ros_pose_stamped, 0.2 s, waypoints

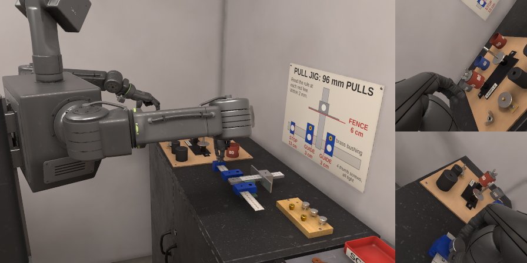R 585 -6 81, 0 0 -100, 31 95 0, 8, tips 11 25 105, 13 54 105, 6 38 59, -8 34 53, -18 34 47. L 513 380 160, 32 12 -94, -90 36 -26, 53, tips 12 -6 104, 20 -72 105, 5 -72 106, -8 -34 56, -18 -33 50. Base. Camera -132 -866 561, 55 77 -33, 81 -58 2
right_pose: {position: {x: 0.5853, y: -0.0058, z: 0.0809}, orientation: {x: 0.156, y: 0.988, z: 0.000, w: 0.000}}
right_gripper: {position: 0.0082}
right_thumb: {thumb_x: 0.0112, thumb_y: 0.0248, thumb_z: 0.1046}
right_index: {index_x: 0.0129, index_y: 0.0536, index_z: 0.1052}
right_middle: {middle_x: 0.0057, middle_y: 0.0378, middle_z: 0.0586}
right_ring: {ring_x: -0.0080, ring_y: 0.0341, ring_z: 0.0534}
right_little: {little_x: -0.0182, little_y: 0.0342, little_z: 0.0473}
left_pose: {position: {x: 0.5130, y: 0.3798, z: 0.1603}, orientation: {x: -0.565, y: 0.807, z: -0.044, w: 0.168}}
left_gripper: {position: 0.0534}
left_thumb: {thumb_x: 0.0124, thumb_y: -0.0061, thumb_z: 0.1045}
left_index: {index_x: 0.0198, index_y: -0.0722, index_z: 0.1053}
left_middle: {middle_x: 0.0054, middle_y: -0.0721, middle_z: 0.1056}
left_ring: {ring_x: -0.0080, ring_y: -0.0337, ring_z: 0.0557}
left_little: {little_x: -0.0178, little_y: -0.0329, little_z: 0.0502}
base: {forward: 0.0000, left: 0.0000, turn_left: 0.000}

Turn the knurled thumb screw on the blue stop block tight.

right_pose: {position: {x: 0.5856, y: -0.0057, z: 0.0803}, orientation: {x: 0.153, y: 0.988, z: -0.003, w: 0.000}}
right_gripper: {position: 0.0164}
right_thumb: {thumb_x: 0.0123, thumb_y: 0.0195, thumb_z: 0.1047}
right_index: {index_x: 0.0116, index_y: 0.0600, index_z: 0.1054}
right_middle: {middle_x: 0.0057, middle_y: 0.0377, middle_z: 0.0577}
right_ring: {ring_x: -0.0080, ring_y: 0.0342, ring_z: 0.0526}
right_little: {little_x: -0.0180, little_y: 0.0342, little_z: 0.0473}
left_pose: {position: {x: 0.5127, y: 0.3798, z: 0.1609}, orientation: {x: -0.565, y: 0.807, z: -0.044, w: 0.168}}
left_gripper: {position: 0.0541}
left_thumb: {thumb_x: 0.0125, thumb_y: -0.0050, thumb_z: 0.1046}
left_index: {index_x: 0.0198, index_y: -0.0724, index_z: 0.1053}
left_middle: {middle_x: 0.0054, middle_y: -0.0723, middle_z: 0.1056}
left_little: {little_x: -0.0177, little_y: -0.0332, little_z: 0.0490}
base: {forward: -0.0004, left: 0.0001, turn_left: 0.000}
